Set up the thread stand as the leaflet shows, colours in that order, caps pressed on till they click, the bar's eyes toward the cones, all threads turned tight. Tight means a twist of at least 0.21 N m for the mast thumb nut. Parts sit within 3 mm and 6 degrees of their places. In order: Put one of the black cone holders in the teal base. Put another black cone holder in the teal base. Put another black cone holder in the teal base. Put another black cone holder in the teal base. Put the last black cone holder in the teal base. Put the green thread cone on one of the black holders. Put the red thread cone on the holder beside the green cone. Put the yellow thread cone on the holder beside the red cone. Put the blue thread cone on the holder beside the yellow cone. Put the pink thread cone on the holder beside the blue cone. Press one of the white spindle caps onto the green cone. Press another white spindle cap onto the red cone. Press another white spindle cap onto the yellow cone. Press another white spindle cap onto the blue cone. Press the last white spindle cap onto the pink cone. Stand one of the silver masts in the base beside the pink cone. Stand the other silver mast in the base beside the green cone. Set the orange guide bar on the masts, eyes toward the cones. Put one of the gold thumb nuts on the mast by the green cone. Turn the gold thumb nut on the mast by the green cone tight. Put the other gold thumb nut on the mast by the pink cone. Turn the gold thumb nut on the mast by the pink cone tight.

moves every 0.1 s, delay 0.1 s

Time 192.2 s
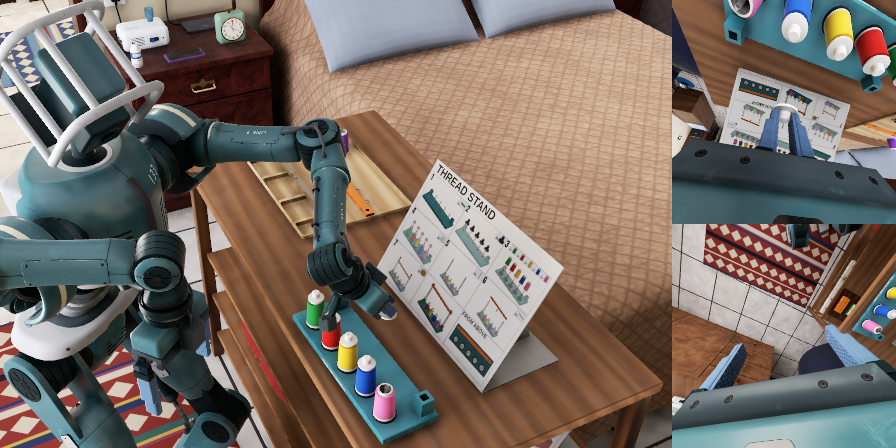C537 R443716445500600500542500591110e368660441 L522756519549579535442499582014e489702574

L499511452
L500521461500501499500e479517460
L500531475e483517472
L500535487500501500500
L500529495
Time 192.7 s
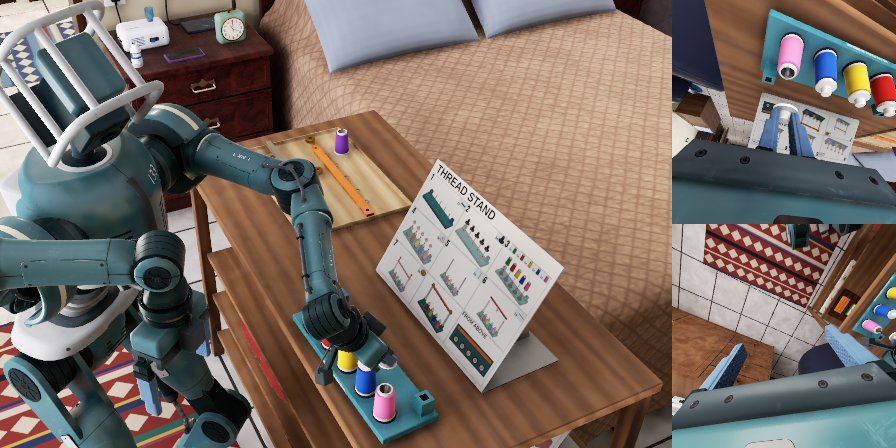C537 R443716445500600500542500591110e368660441 L521768501550579535443499582014e479711555

L500517499
L501507501
L501502500
hold
hold
hold
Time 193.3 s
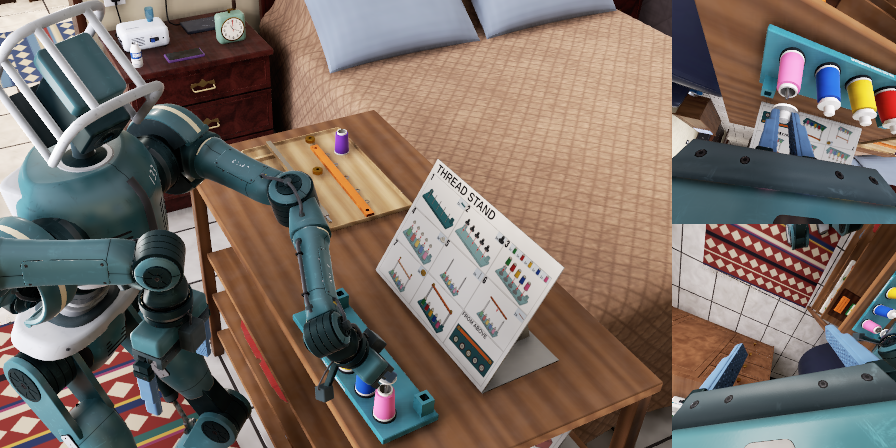C537 R443716445500600500542500591110e368660441 L521772501550579535443499582014e479714554

L500502500
L500504500
L499505499500500499500
L499505499
L499505499
L500505499
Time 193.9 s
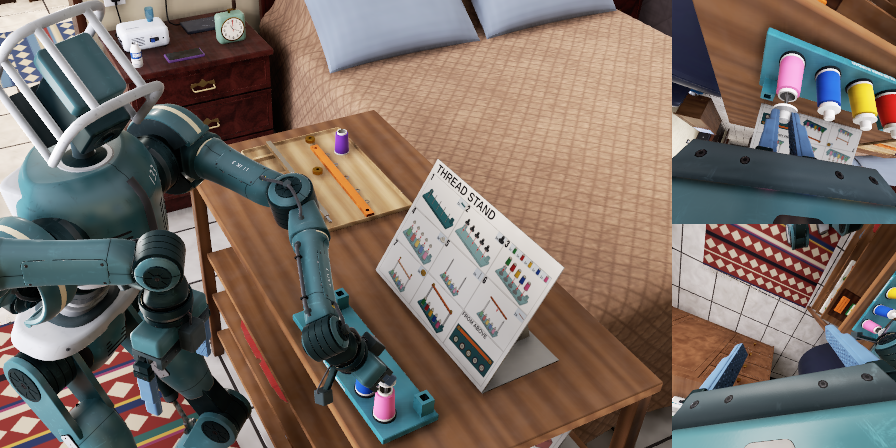C537 R443716445500600500542500591110e368660441 L521775500551579535443500582014e478715553

L500506500
L500506500
L500505500
L500505500
L500506501
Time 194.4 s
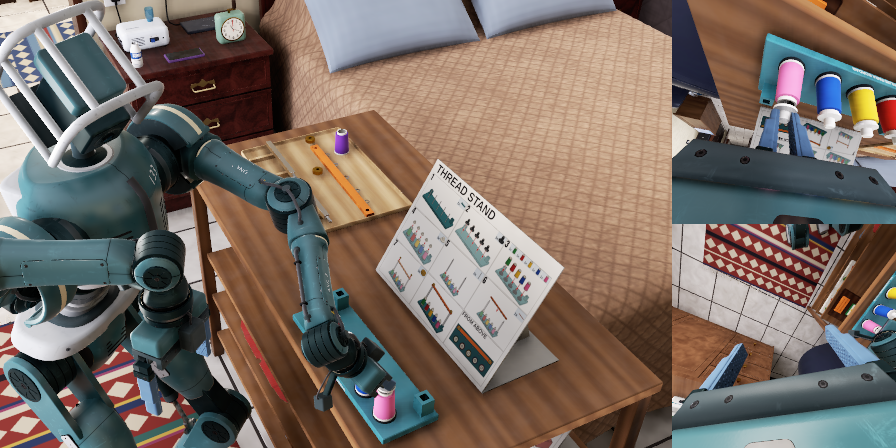C537 R443716445500600500542500591110e368660441 L521778500551579535443500582014e478717553

L500506500
L501506500
L500508500
L500510500
L500512501
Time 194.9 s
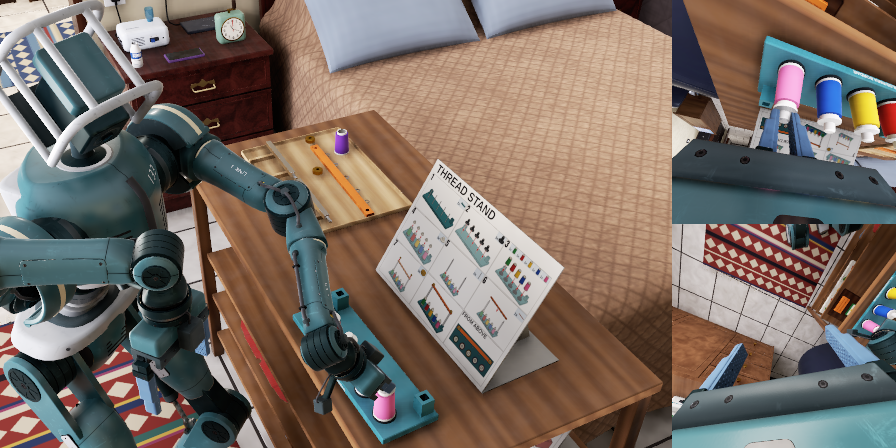C537 R443716445500600500542500591110e368660441 L521779500552578535443501582014e477718552

L501514501
L501516501
L501519501
L501521501
L502502500500500501500
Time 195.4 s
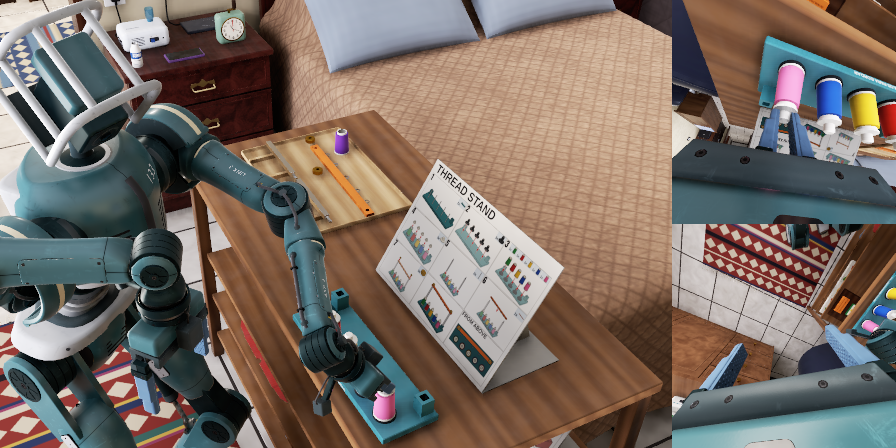C537 R443716445500600500542500591110e368660441 L521779500553577535443501582014e476719551

L501502500499500502500
hold
hold
hold
hold
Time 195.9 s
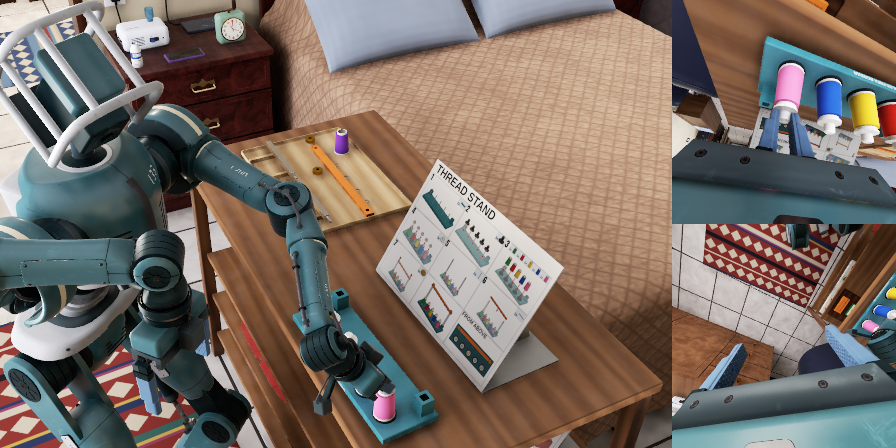C537 R443716445500600500542500591110e368660441 L521779500551578535443501582014e477719552

L500500500
hold
hold
hold
L500500500500500500514
hold
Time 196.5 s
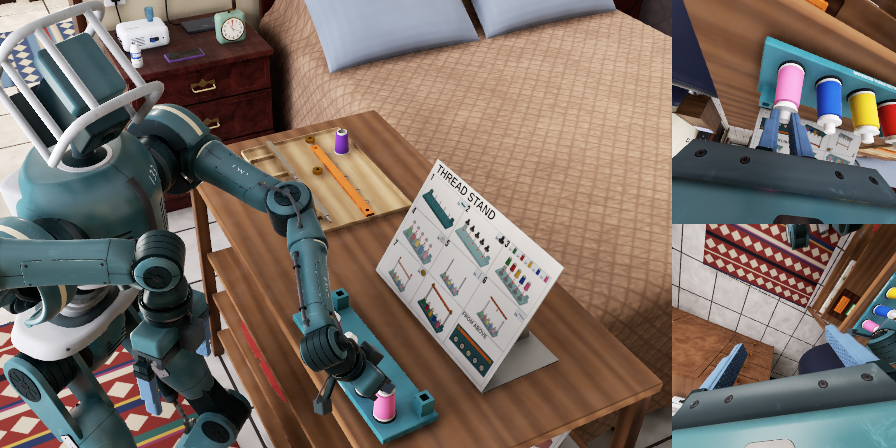C537 R443716445500600500542500591110e368660441 L521779500551578535443501582015e477718553

L500501500
hold
L500499500
L500493501500501501500
L501485503
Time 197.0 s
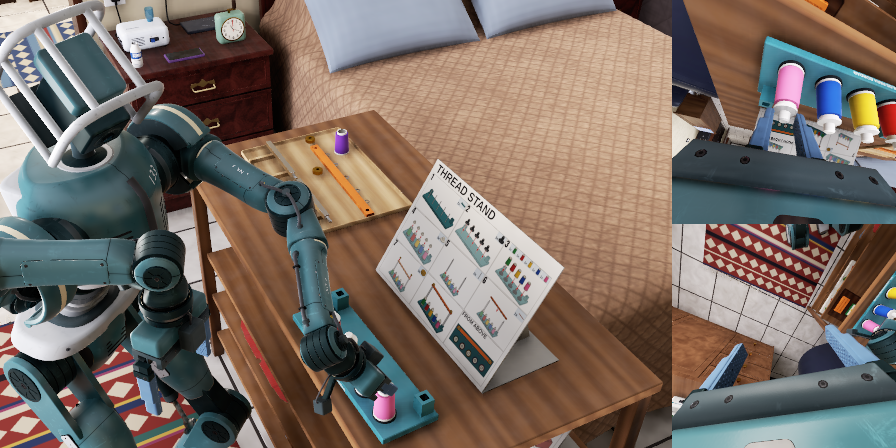C537 R443716445500600500542500591110e368660441 L521778500551579535444500583028e478718553

L500478511501502502500
L499478522503503505500
L499487536506506508500
L498497546508509511500e522487542
L497503552509509512500
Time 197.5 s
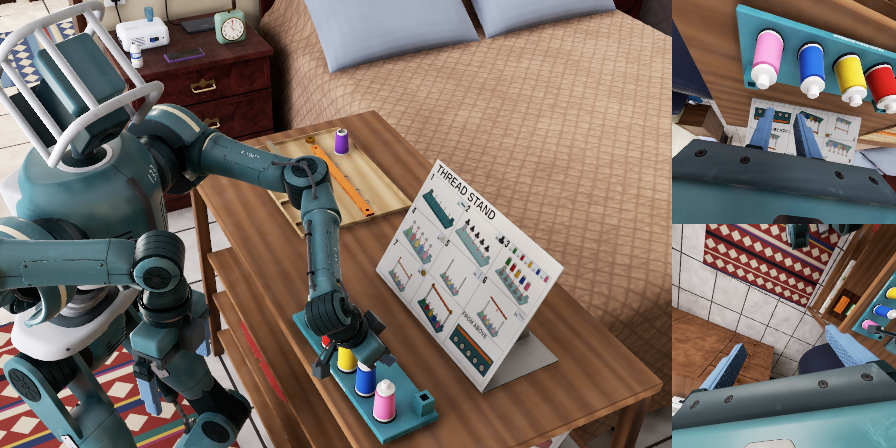C537 R443716445500600500542500591110e368660441 L520770515546581536453488587028e488710569

R500500500 L497505555508509512500
L497505556508510513500
L497505555508510513500
L497506555508510513500e506497546
L496506555507510513500e502494547
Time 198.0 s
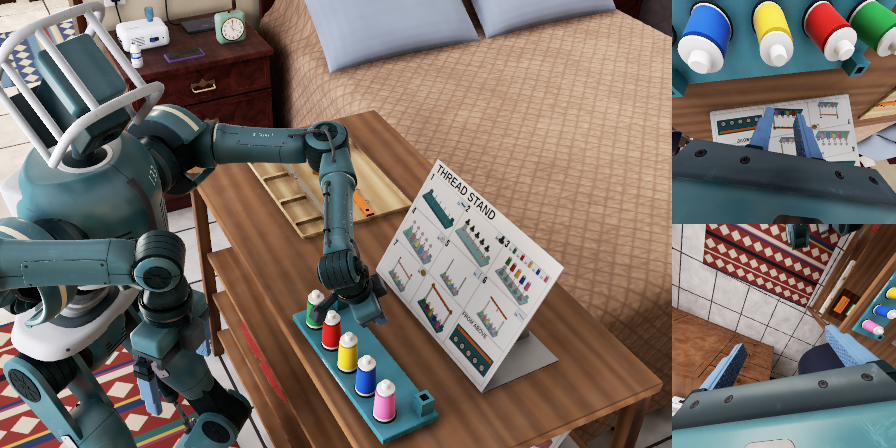C537 R443716445500600500542500591110e368660441 L518772546534585541476466591028e494708596

L496505555507510513500
L495504555507511514500
L494504554506511514500
L492505554505510513500
L491505554505510513500e487499545
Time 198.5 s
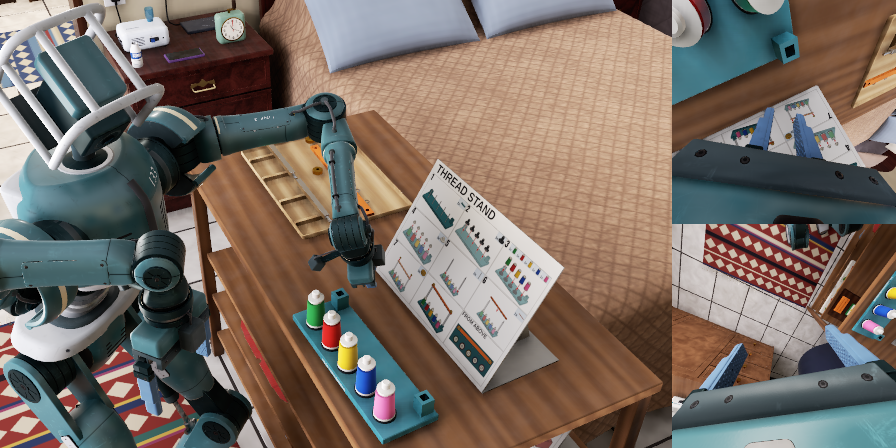C537 R443716445500600500542500591110e368661441 L515775579520587545508453588028e491707623

L490504554505511514500e484498543
L489504553504511514500
L487505553504511514500
L486504553504511514500
L485504553503511514500
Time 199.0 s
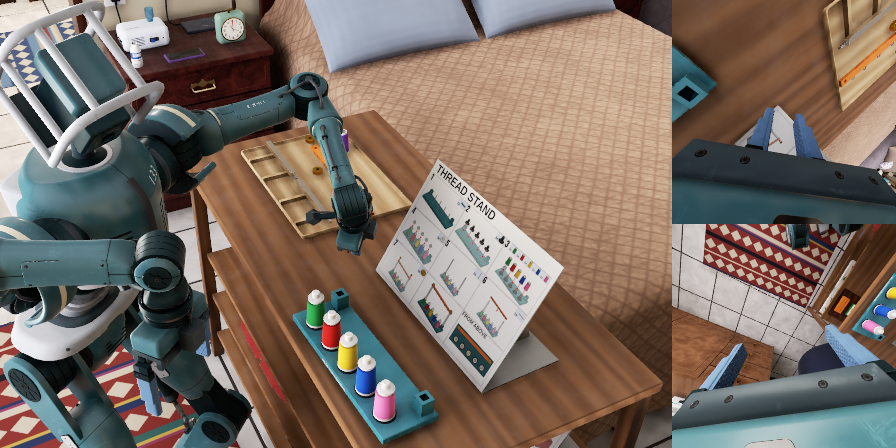C537 R443717445500600500542500591110e368660441 L509778606508587548536452580028e479709647

L484504552502511514500
L483504552502511514500
L482504551502511514500
L481504551502510514500
L480504551501511514500
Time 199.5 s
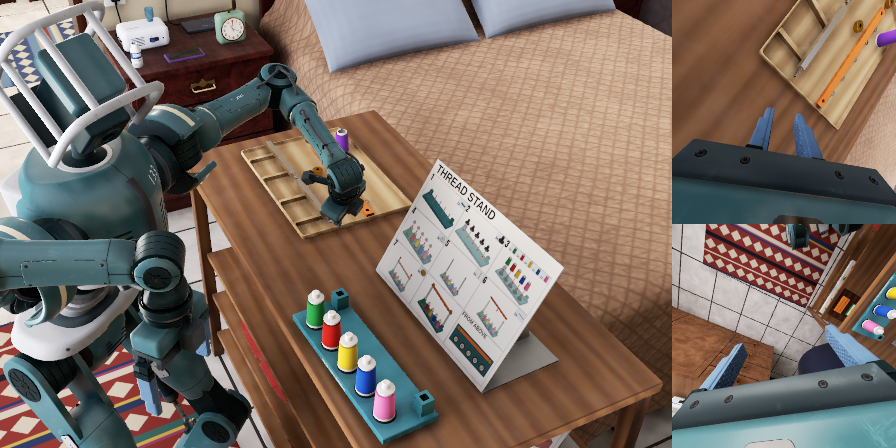C537 R443716445500600500542500591110e368660441 L499780634495586550563463569028e459713666

L479504551500511514500
L479503551500511514500
L480504551500511515500
L480504550499510515500
L481503549499510514500
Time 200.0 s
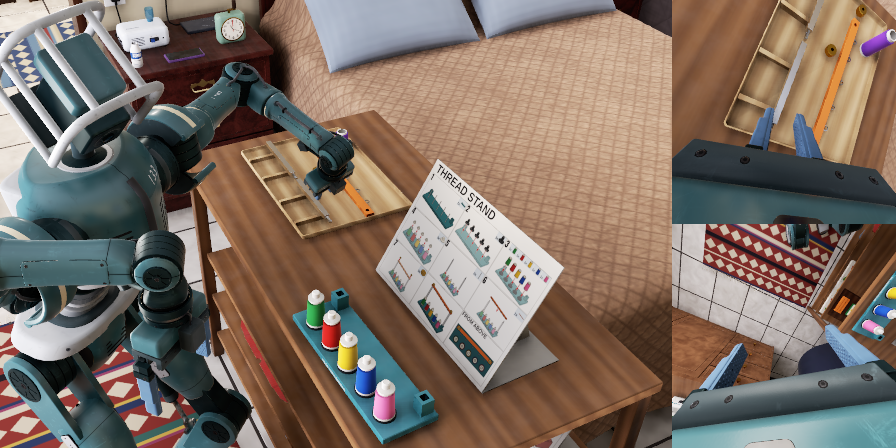C537 R443716445500600500542500591110e368660441 L488782663482584552583485554028e437717676

L483503542499509512500
L486503533499508510500e480501504
L492506521499506507500e489502502
L496509510499503504500
L499506503500501502500
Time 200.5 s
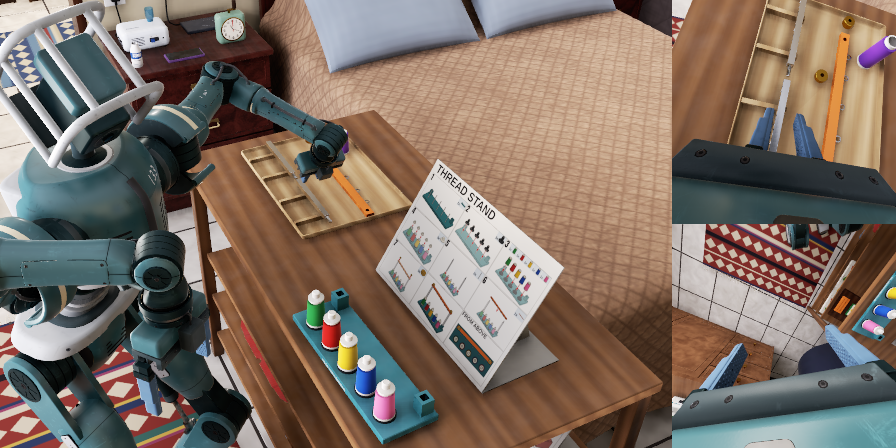C537 R443716445500600500542500591110e368660441 L481785678475582552590500543028e429718677

hold
hold
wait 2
L499509500
L499519500499501499500
L499525501
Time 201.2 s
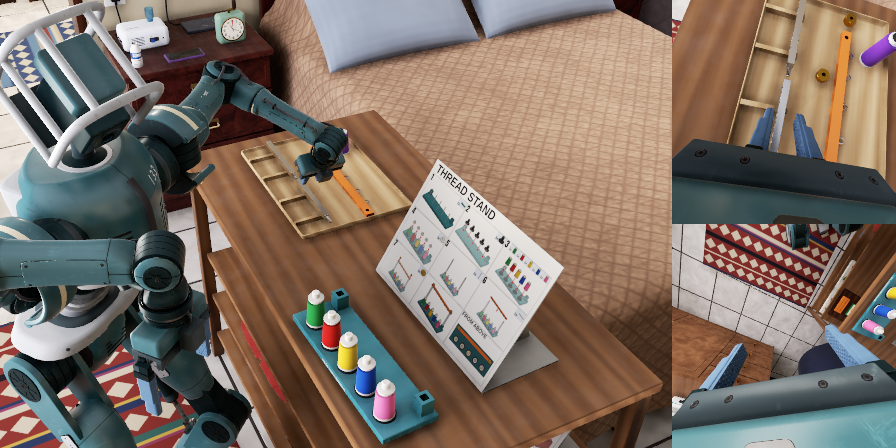C537 R443716445500600500542500591110e368660441 L481789678475581552590500543028e430717677

L498528501
L499523501
L499515501
L499507500
L500502500
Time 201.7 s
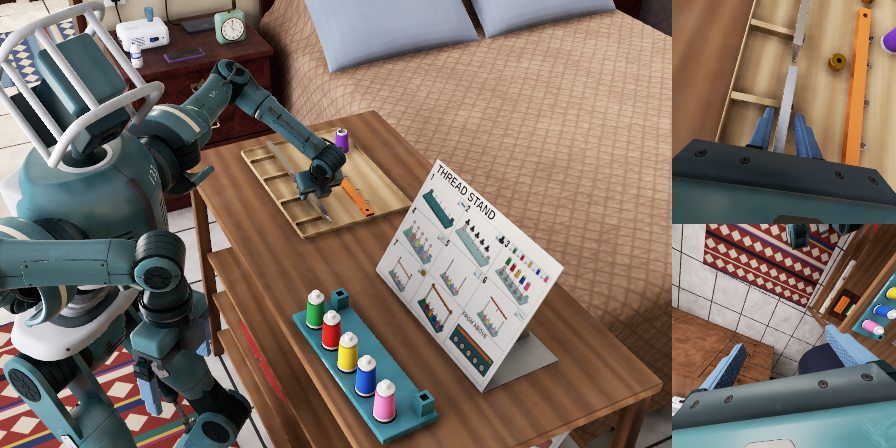C537 R443716445500600500542500591110e368660441 L481800679476582552591500542028e434717676

hold
L500500500500500500472
hold
hold
hold
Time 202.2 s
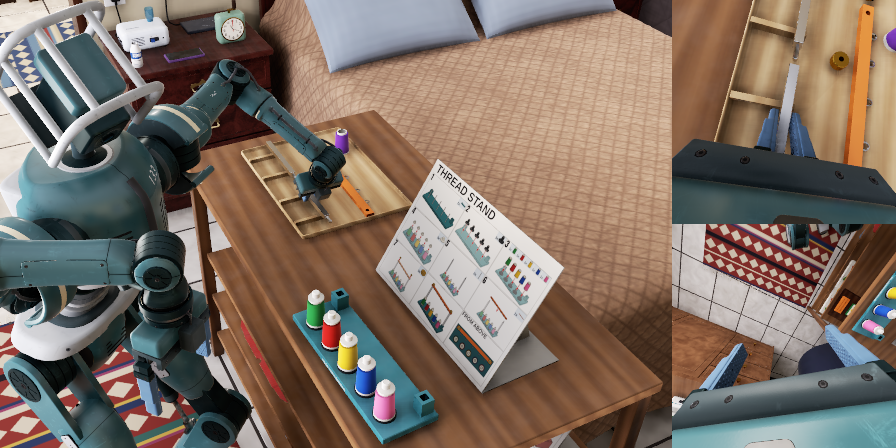C537 R443716445500600500542500591110e368660441 L481800679476582552591500542013e435717676

hold
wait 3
L500491499
L501481498e490503502
L505473491499500499500e490504502
L510469482497499498500
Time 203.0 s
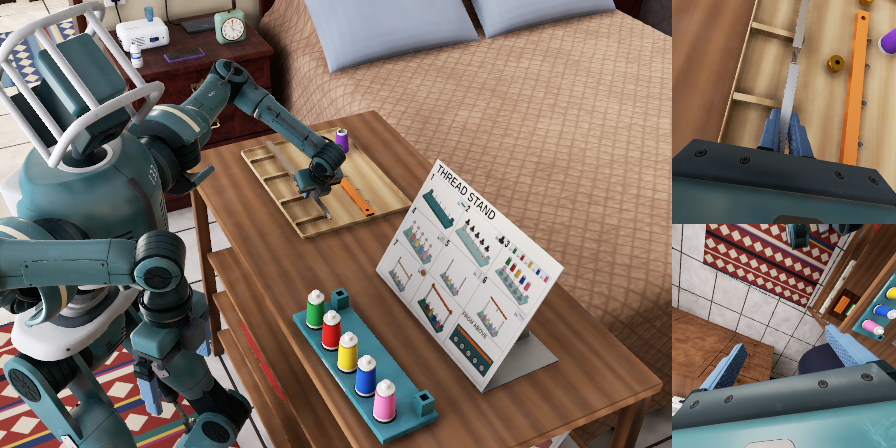C537 R443717445500600500542500591110e368660441 L481795678476582552591500542013e431718677

L516475469493499497500
L522485458490500495500
L526492452488500494500
L527496450488500493500
L527497449488500493500
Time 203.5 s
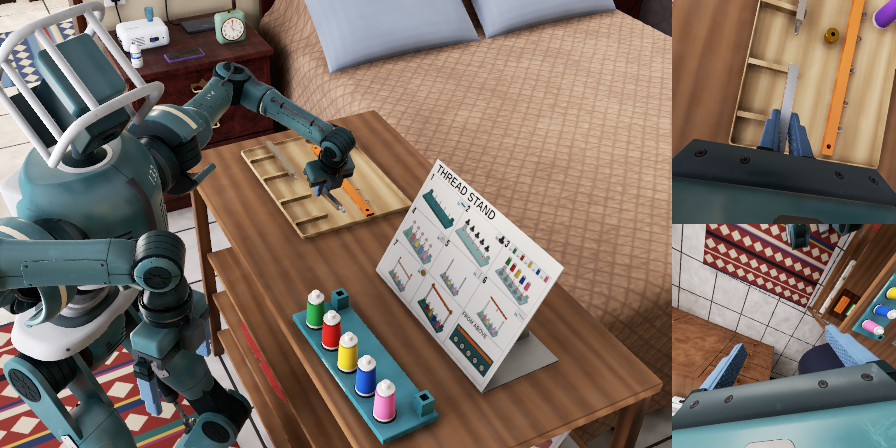C537 R443716445500600500542500591110e368660441 L492785657483591537590499543013e440717675

L527496449488500494500
L527496449488500494500
L526496449488500494500
L525495449488500494500
L524495449488500493500
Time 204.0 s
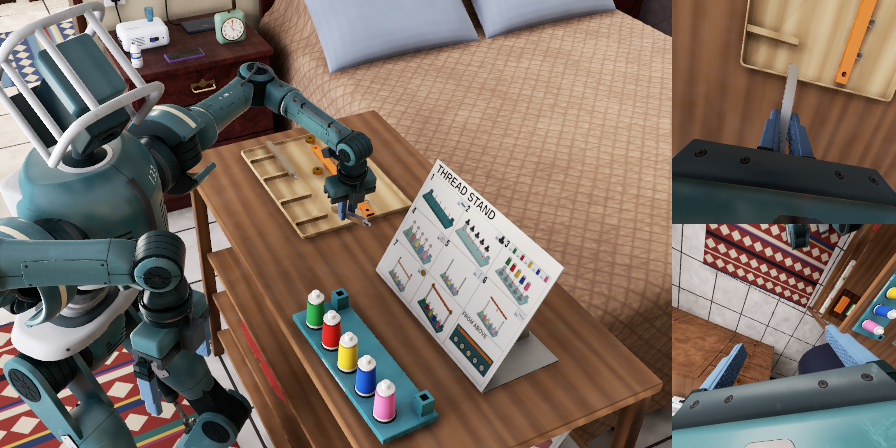C537 R443716445500600500542500591110e368660441 L507783629494599516590498543013e455714668

L523495448488500493500e524493485
L522495447488500494500e524491483
Re500498500 L522494446487500494500e523491482
L521494447487499494500e521494482
L519494447488500493500e521495480
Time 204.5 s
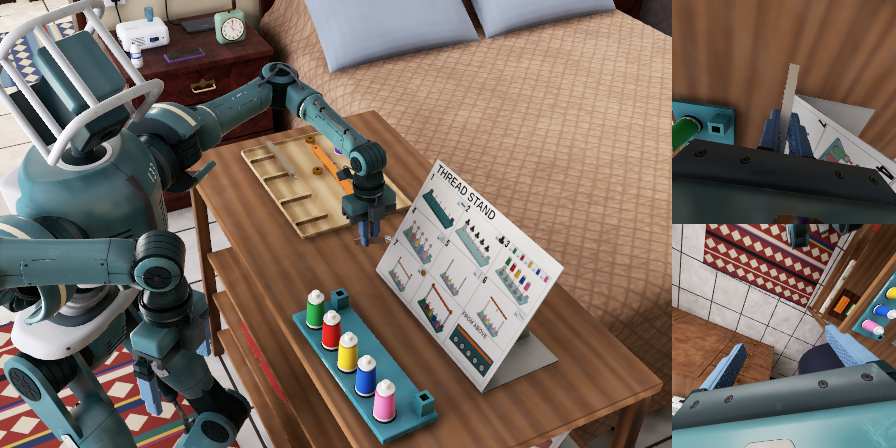C537 R443717445500600500542500591110e368659441 L519780599506600493590498544013e469710659

L517494446488500493500
L516493445488500494500
L515494445488500494500
L514493445487500494500
L513493445488500494500
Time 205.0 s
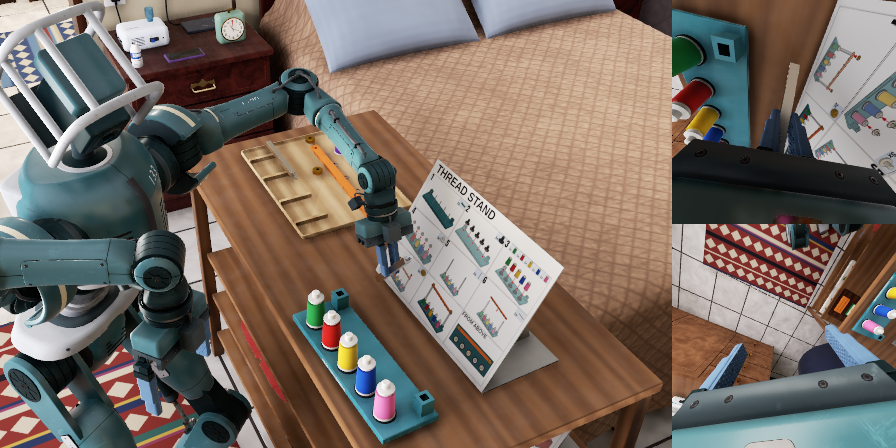C537 R443716445500600500542500591110e368660441 L528776569517594471589498545013e480709646

L512493445488500493500e517498473
L511493444488500493500
L510492445488500494500
L509493445488500494500
L509493444487500494500
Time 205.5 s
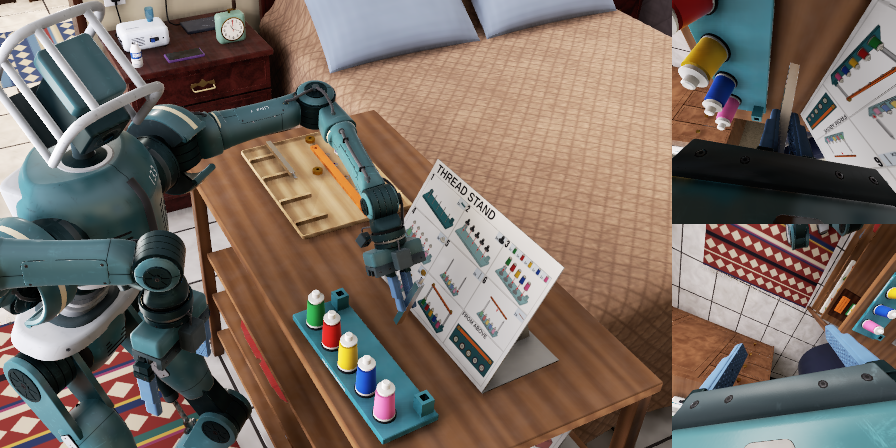C537 R443716445500600500542500591110e368660441 L534772538527583451589498545013e489710630

L509493445488500494500
L510492446488500494500e510504465
L509492448488500494500e508505466
L507496458490500494500
L506501470492499495500
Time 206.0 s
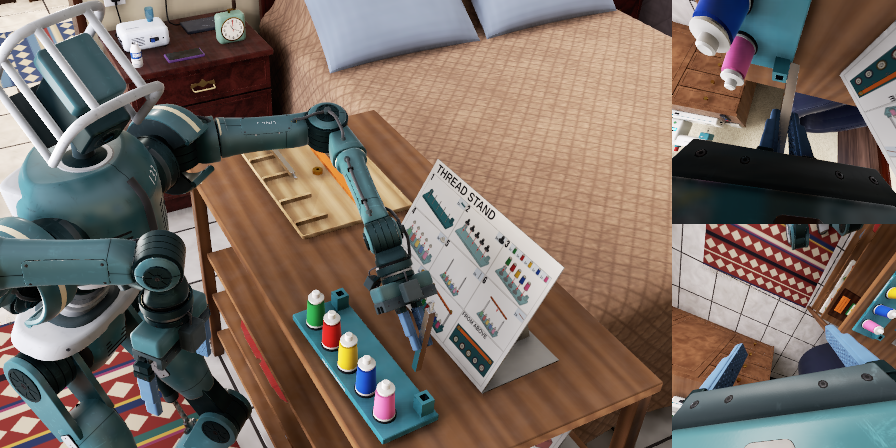C537 R443717445500600500542500591110e368660441 L538768508534566434589499545013e494714612

L504505483494499497500
L502510493496500498500
L501508498
L500503500499500499500
L500500501
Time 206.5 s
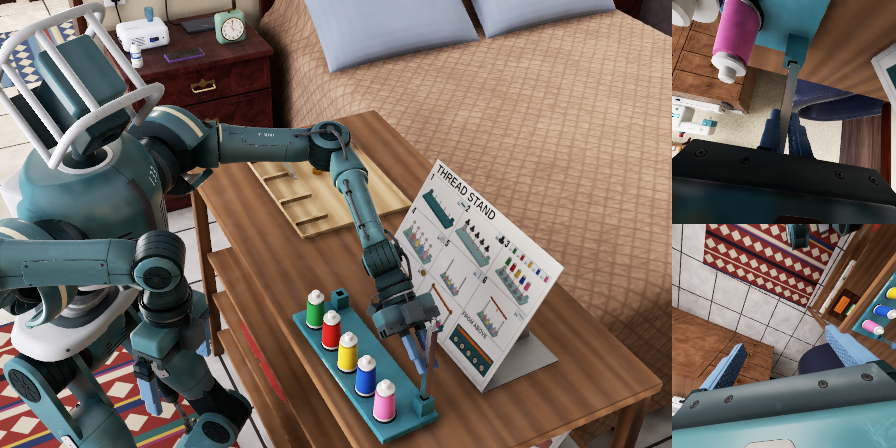C537 R443716445500600500542500591110e368660441 L540771501538559428589499546013e494719609

hold
hold
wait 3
L500499500499500500500
L499499500498500500500
L499499501498500500500
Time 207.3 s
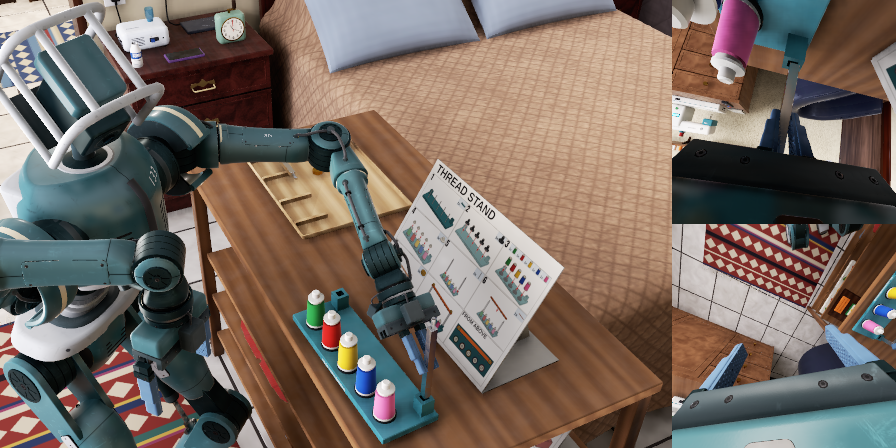C537 R443716445500600500542500591110e368660441 L540771501538558428589500546013e494720610

L499500501
L499503500
L500505499
L500506500
L500506500
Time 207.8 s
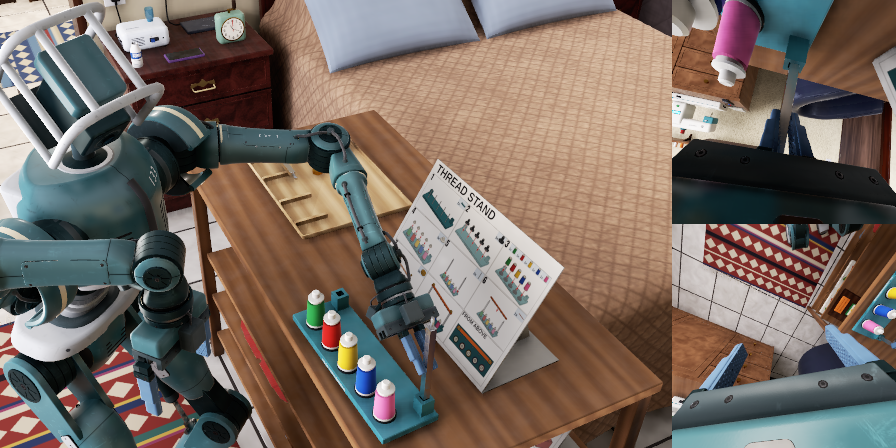C537 R443716445500600500542500591110e368660441 L539773501538557427589500546013e494721610

L501506501500499499500
L500505501
L500506501
L501506501
L501506501
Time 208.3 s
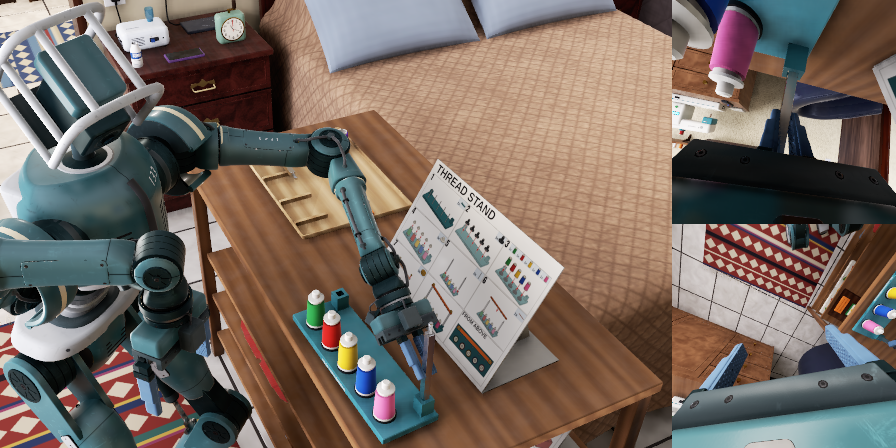C537 R443716445500600500542500591110e368660441 L539776501539556427588500547013e493724610

L501505501
L501506501
L501506500
L500506501
L500505501
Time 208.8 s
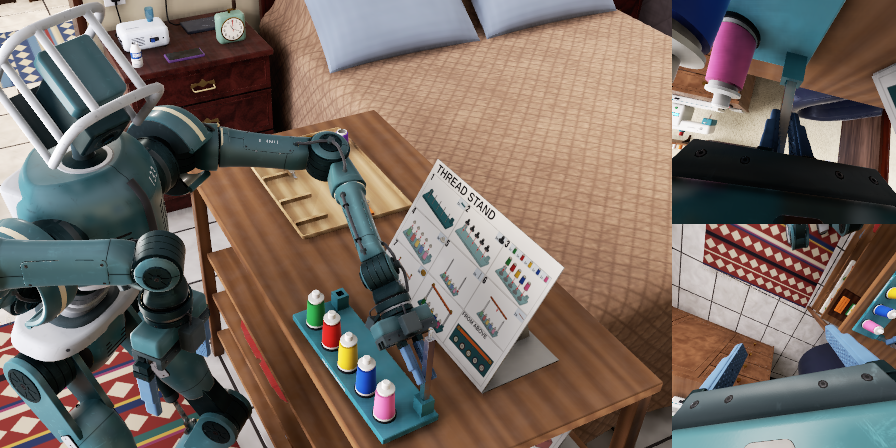C537 R443716445500600500542500591110e368660441 L539779501538556427588500547013e493726609

L501506501
L501506501
L501506501
L500508501
L501501500500500500500
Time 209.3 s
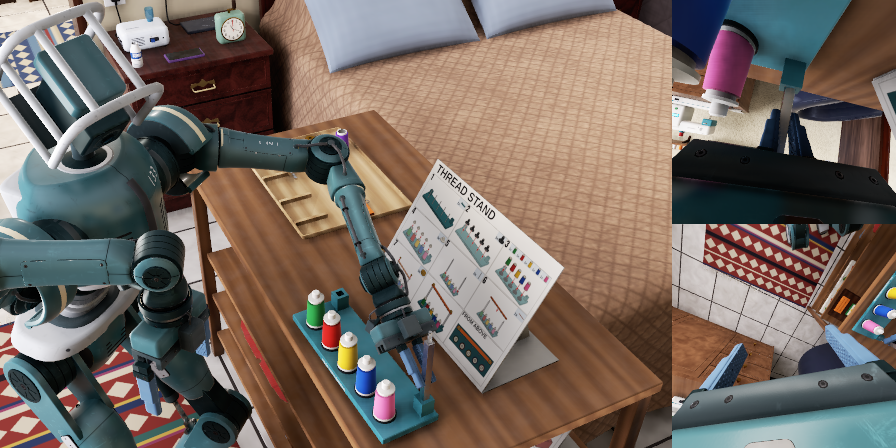C537 R443716445500600500542500591110e368660441 L539781501539556426588500547013e493727609

hold
L501501500501500500500
hold
hold
hold
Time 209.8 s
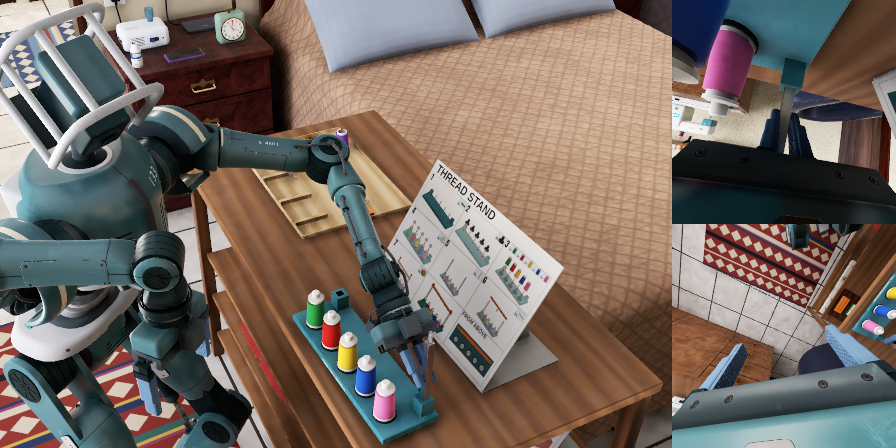C537 R443716445500600500542500591110e368660441 L539781501538556427589500546013e493727609

L500501500500500500515
L500501501501500500500
L500500500
hold
hold
